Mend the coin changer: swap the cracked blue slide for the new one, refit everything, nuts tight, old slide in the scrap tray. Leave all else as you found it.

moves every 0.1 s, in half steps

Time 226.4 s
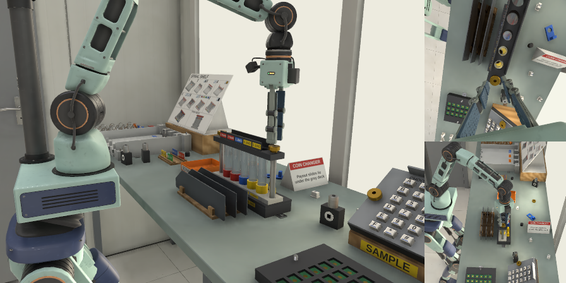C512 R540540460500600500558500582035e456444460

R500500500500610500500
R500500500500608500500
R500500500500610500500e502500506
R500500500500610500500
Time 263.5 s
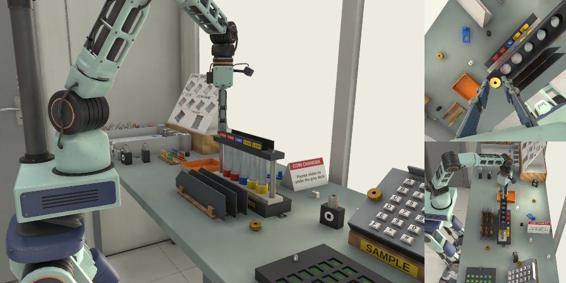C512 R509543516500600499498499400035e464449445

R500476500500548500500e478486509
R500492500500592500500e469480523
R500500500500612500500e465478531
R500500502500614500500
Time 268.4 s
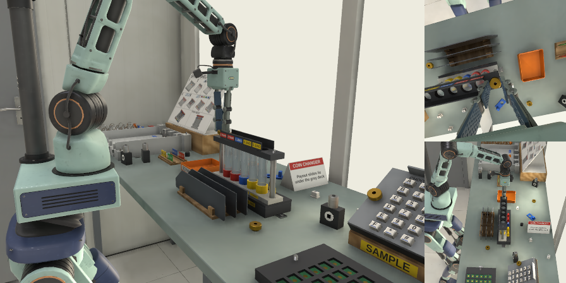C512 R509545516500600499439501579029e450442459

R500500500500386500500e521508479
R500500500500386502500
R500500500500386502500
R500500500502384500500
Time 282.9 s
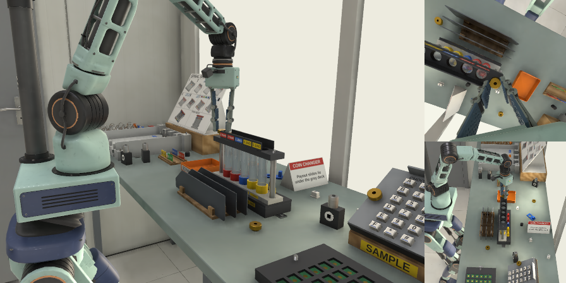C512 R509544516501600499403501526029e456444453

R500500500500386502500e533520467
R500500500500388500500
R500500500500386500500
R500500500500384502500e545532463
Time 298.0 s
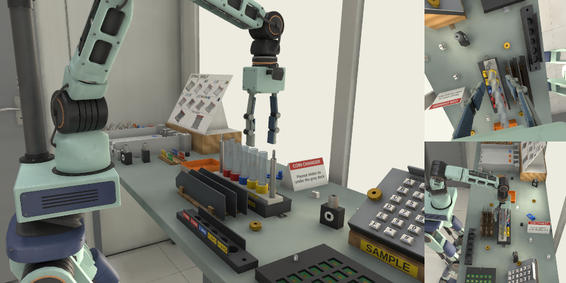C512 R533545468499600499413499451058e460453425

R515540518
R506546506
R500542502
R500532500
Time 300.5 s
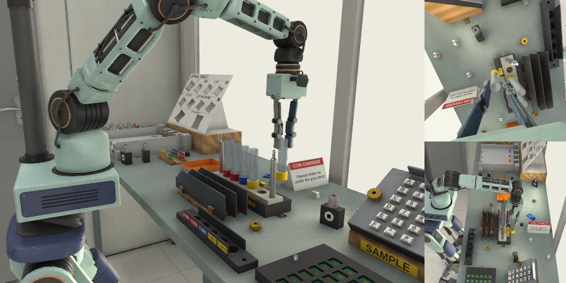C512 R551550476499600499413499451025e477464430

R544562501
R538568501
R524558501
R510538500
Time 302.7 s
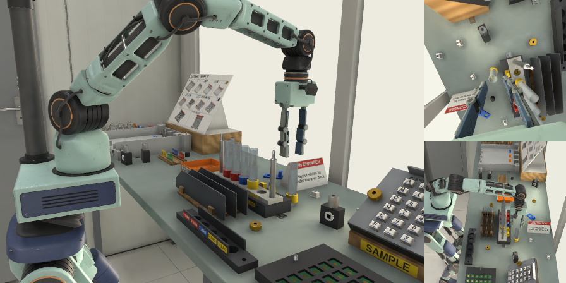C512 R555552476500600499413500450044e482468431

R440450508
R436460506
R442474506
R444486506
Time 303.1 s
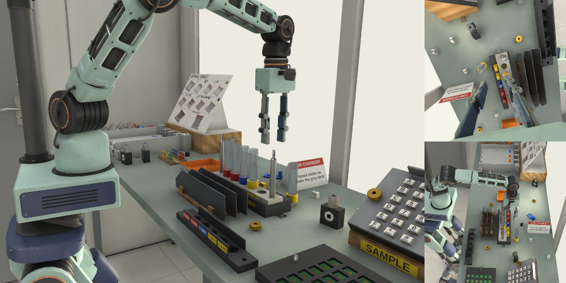C512 R541545478501600499413500450044e471458430

R436494506
R440506506e462476491
R458520505
R478534501
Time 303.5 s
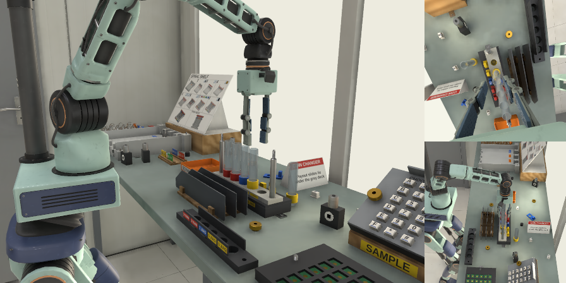C512 R530547479501600499413500450044e463453429

R492542500
R498544500
R500536502
R498524500
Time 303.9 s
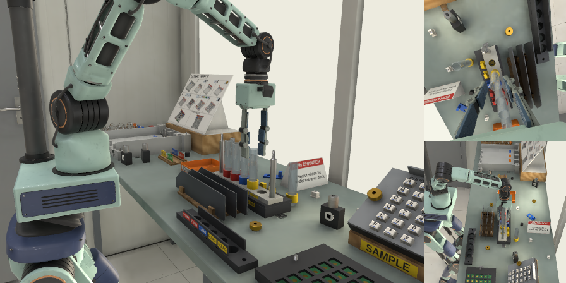C512 R529556479500600499413499450044e465455428

R500508500
hold
hold
R500500500500500500477
hold
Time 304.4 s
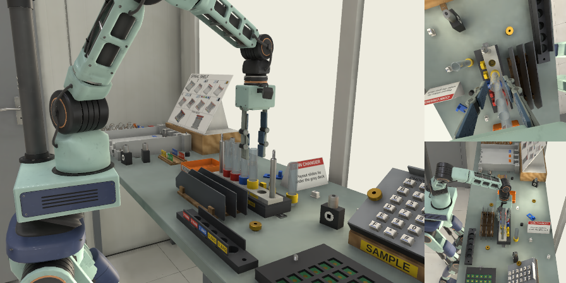C512 R529556479500600499413500450040e466455428

hold
hold
hold
hold
R500488500500502500495
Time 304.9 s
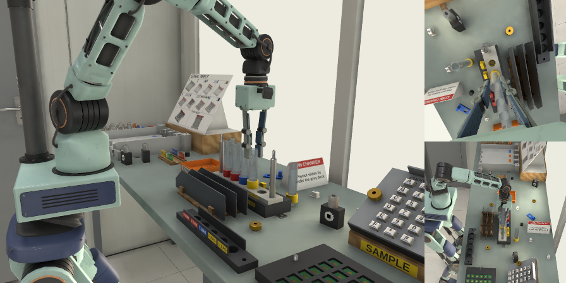C512 R529556479500600499413500450025e466455428

R502468500
R506456502500500500500
R512458506
R528472515
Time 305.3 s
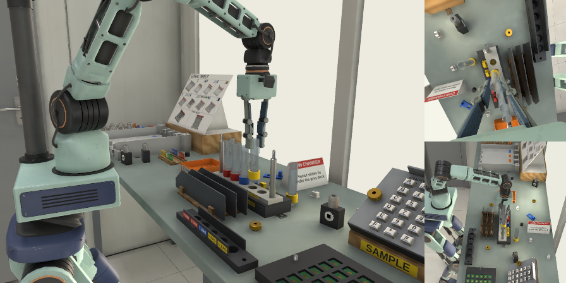C512 R531548479500600499413500451025e464453429

R545486525
R553500528
R549508519e546532511
R548522513
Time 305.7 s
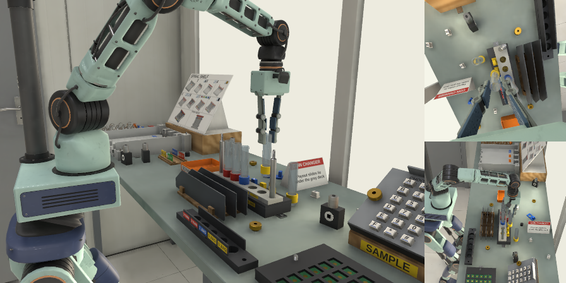C512 R541547485499600499413499451025e474459433

R548546507
R546564507
R536568505
R524556501
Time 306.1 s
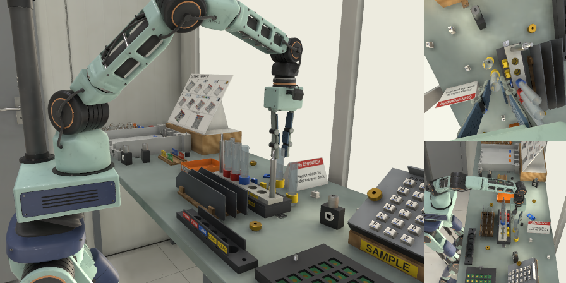C512 R551560486499600499413499451025e484468435

R510536500
R500520500
R498512500
R500508500
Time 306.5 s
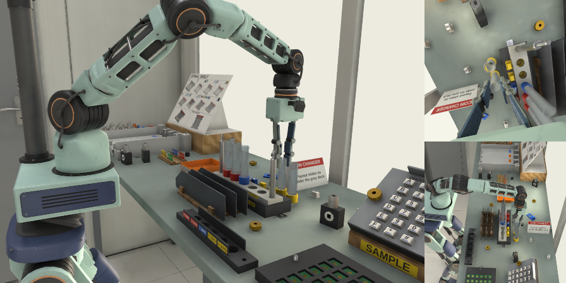C512 R552566486500600499413500451025e485470435

hold
hold
R500504500502500500519
hold
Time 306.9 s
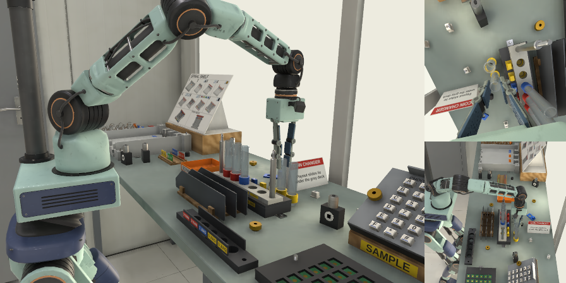C512 R552566486500600499413500451027e486471435

hold
hold
hold
hold
R500492500
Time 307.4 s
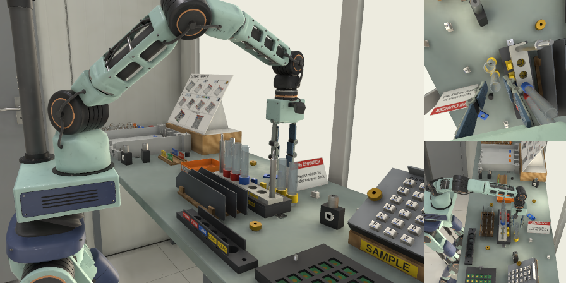C512 R552566486500600500413500451044e486471435

R500478500
R500464500e492492500
R500456500e490490500
R494452500e484482500
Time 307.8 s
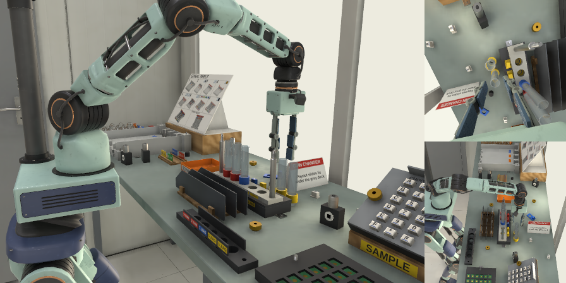C512 R552559486500600500413500451044e484469435

R482454499e478476499
R462454503e468468495
R442452504
R436460504
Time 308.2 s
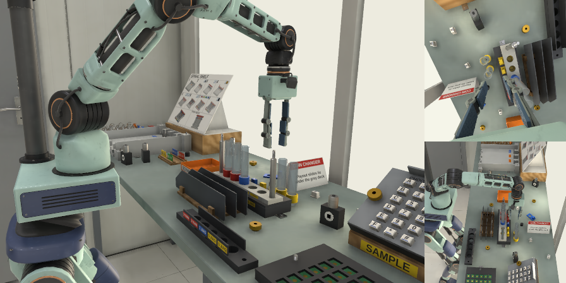C512 R544549487500600500413500451044e476461434

R440472504
R444484504
R438494504
R442506502
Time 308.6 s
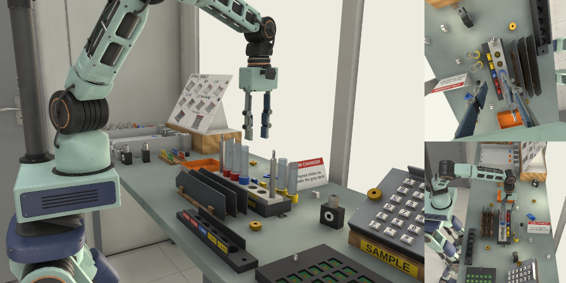C512 R531545488501600500413500451044e465453433

R458518503
R476532503
R490544502
R498546500
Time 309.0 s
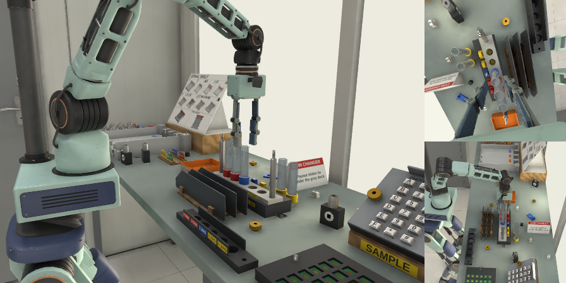C512 R524551488500600500413500451044e463452433

R502536500e518514495
R500522500e512510494
Re504504498
hold
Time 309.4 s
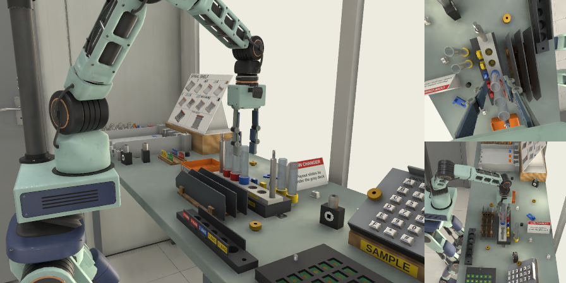C512 R524557488500600500413500451044e466454432

hold
R500500500500500500476
hold
R500500500
hold
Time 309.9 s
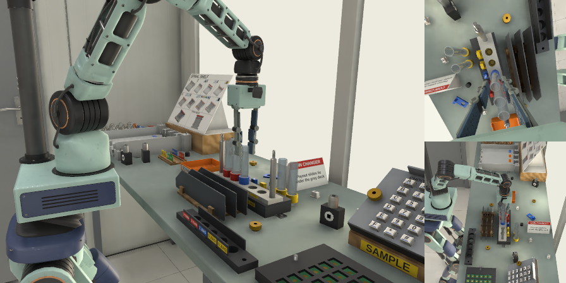C512 R524556488500600500413500451027e466454432

hold
hold
R500488500
R500468500500500500495
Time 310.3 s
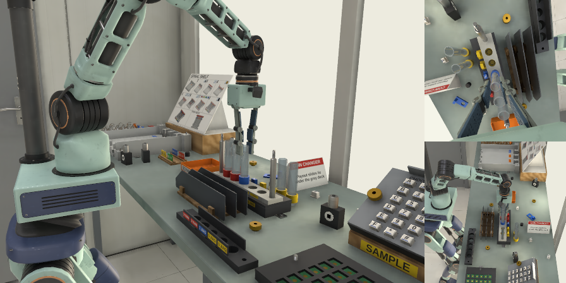C512 R524556488500600500413500451024e465453432

R504456502
R512460504
R526472511
R541486519
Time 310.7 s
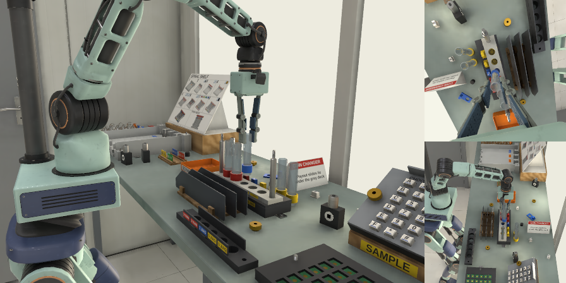C512 R527547489500600500413500451024e465453433

R549498523
R549502523
R545510521
R541524521
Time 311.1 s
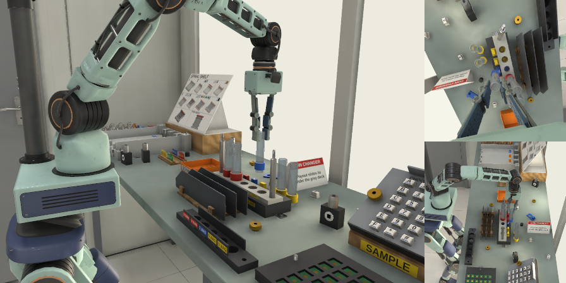C512 R538548494499600499413499451024e474459438

R545540521500500498500e548538515
R555550524e555548520
R551554523e549548521
R536552517
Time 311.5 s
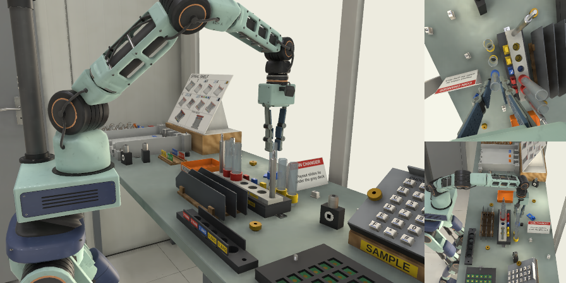C512 R549558499499600499413499451024e486469442

R520542511
R508528504
R500520500
R498514500
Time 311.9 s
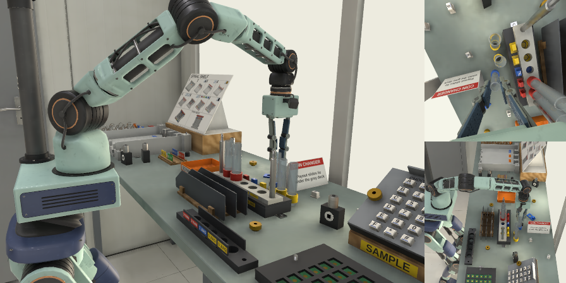C512 R551565501500600499413500451024e489472444

R500508500
hold
hold
R500504500500500500520
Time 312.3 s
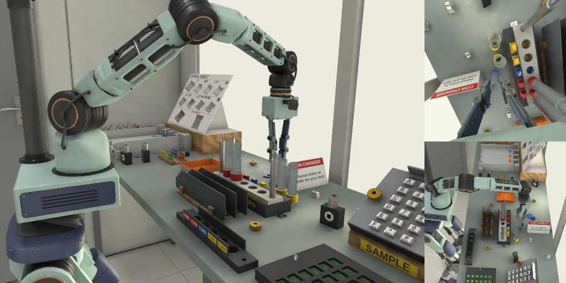C512 R551566500500600499413500451024e489473444

hold
hold
hold
hold
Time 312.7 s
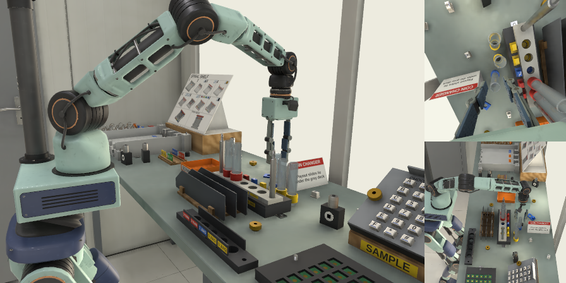C512 R551566500500600499413500451044e489473444

hold
R500492500
R500478500
R500464500
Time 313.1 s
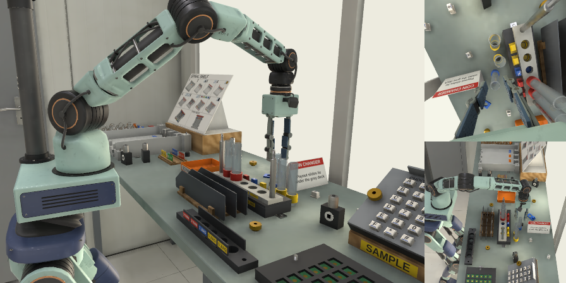C512 R551563500500600499413500451044e489472444

R500454500
R494454500
R484458498
R466460497
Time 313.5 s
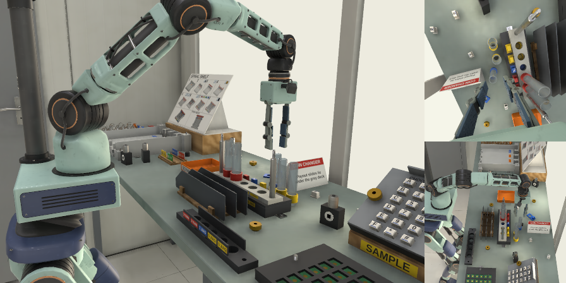C512 R549553500500600499413500451044e485467444

R446456494e459460481
R428460492e447454476
R416466490e437450478
R416478492e436452482
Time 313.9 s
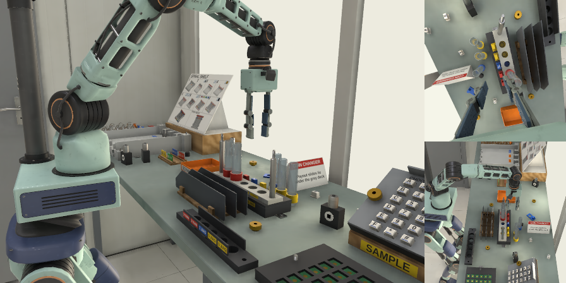C512 R532545499501600500413501451044e473457439

R420492492e440460488
R434506492e454472491
R454518495
R474530497
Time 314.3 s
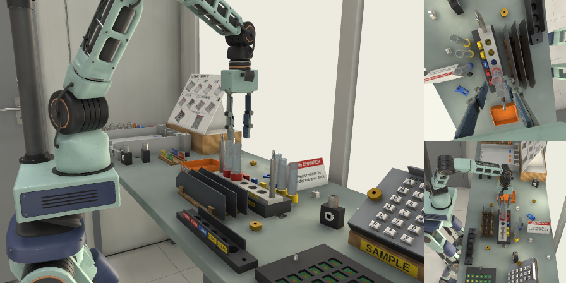C512 R520547497501600500413500451044e462450437

R490542500
R498544500
R502536500
R500522500
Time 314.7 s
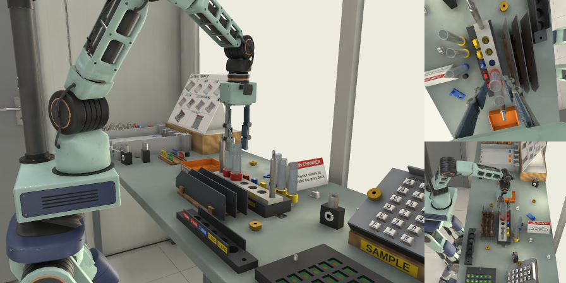C512 R519556497500600500413500451044e465452437

R500508500
hold
hold
R500500500500500500483
hold
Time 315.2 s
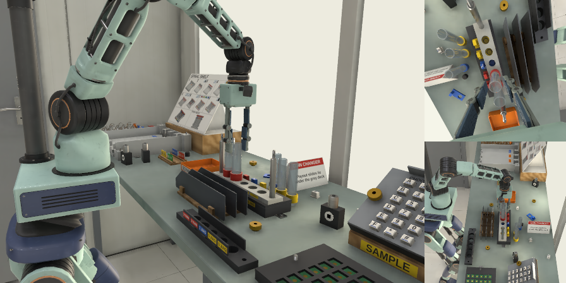C512 R519556497500600500413500451043e466452437

hold
hold
hold
hold
R500488500500500500495
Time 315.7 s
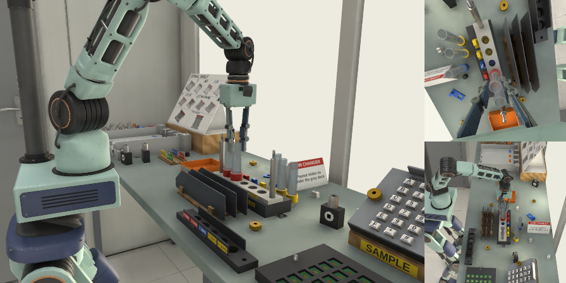C512 R519556497500600500413500451030e466452437

R500468500
R506456502
R514458506
R528472517
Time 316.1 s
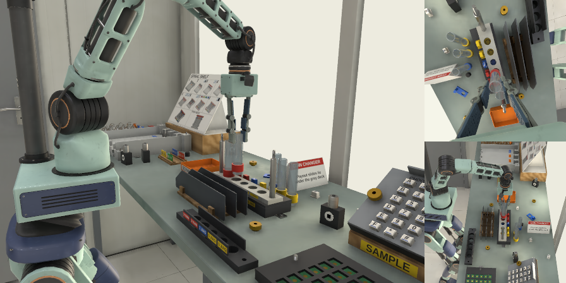C512 R521548498500600500413500451030e463451437

R545486529
R551498535
R543508535e547530521
R533522537e543532521
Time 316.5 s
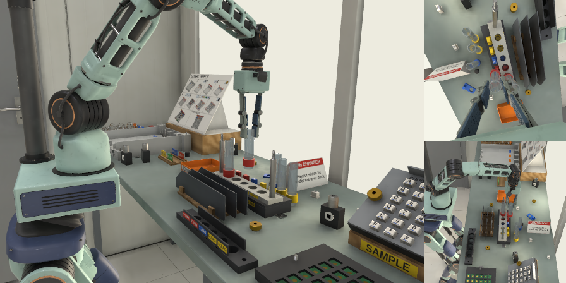C512 R530547505499600499413499451030e474456442

R529544539e543534525
R525562539500500498500e543536525
R519568533
R509560520
